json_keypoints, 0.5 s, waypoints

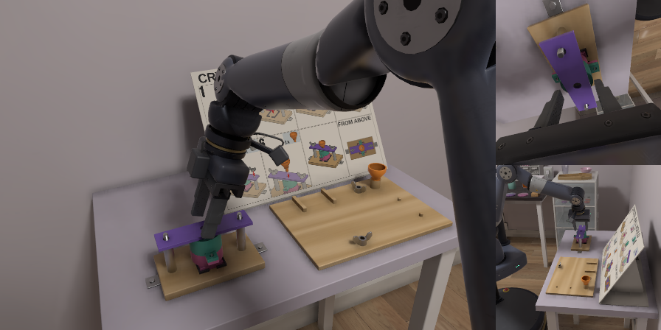R 398 387 98, -19 30 -93, -82 -57 -1, 52. Camera -54 190 450, 85 22 -47, 23 -97 -5
{"arm": {"points": [421.5, 350.9, 209.6, 427.8, 407.7, 98.1, 368.5, 366.5, 97.1]}}

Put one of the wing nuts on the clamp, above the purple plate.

{"arm": {"points": [446.3, 267.4, 232.2, 468.6, 289.7, 110.9, 396.9, 289.7, 119.2]}}
